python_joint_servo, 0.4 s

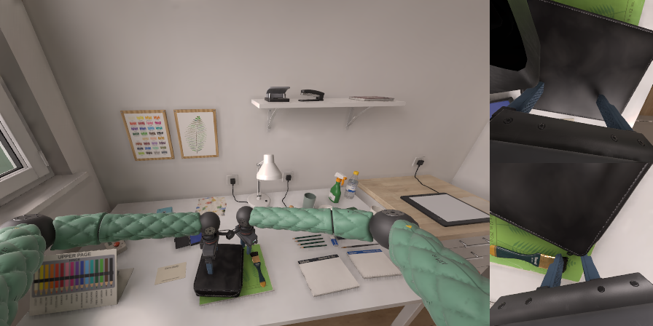R joints 74 17 -101 90 74 -75 -62, 730 91 46, 0 0 -100, 67 75 0, 32. L joints 67 53 -92 116 68 -78 -18, 633 225 79, -1 0 -100, -99 -11 1, 100. Torso joints 740. Base. Camera 153 16 791, 89 13 -43, 14 -99 0
right.servo_j([1.291, 0.303, -1.757, 1.576, 1.283, -1.305, -1.074])
right.gripper.move(0.032)
left.servo_j([1.169, 0.924, -1.609, 2.025, 1.194, -1.360, -0.317])
left.gripper.move(0.100)
torso.move(0.740)
base.move(0.000, 0.000, 0.000)

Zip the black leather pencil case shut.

right.servo_j([1.268, 0.325, -1.732, 1.624, 1.256, -1.333, -0.667])
left.servo_j([1.160, 0.921, -1.616, 2.019, 1.174, -1.349, -0.312])
torso.move(0.738)
